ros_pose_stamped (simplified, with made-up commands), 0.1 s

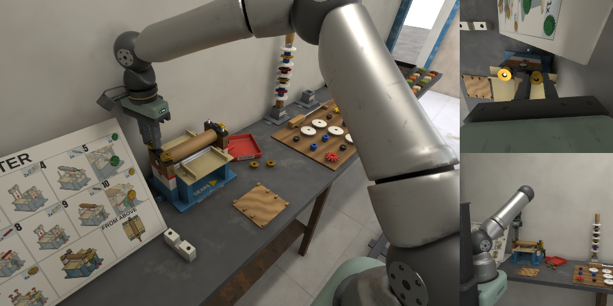R 630 45 177, 0 0 -100, 98 22 0, 25. Base. Camera 111 284 569, 55 -56 -62, -70 -72 2
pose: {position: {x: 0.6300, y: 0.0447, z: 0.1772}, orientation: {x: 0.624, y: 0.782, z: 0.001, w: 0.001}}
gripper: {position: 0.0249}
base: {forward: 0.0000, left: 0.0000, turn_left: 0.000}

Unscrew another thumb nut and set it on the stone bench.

pose: {position: {x: 0.6300, y: 0.0446, z: 0.1779}, orientation: {x: 0.539, y: 0.842, z: 0.002, w: 0.001}}
gripper: {position: 0.0000}
base: {forward: 0.0000, left: 0.0001, turn_left: 0.000}
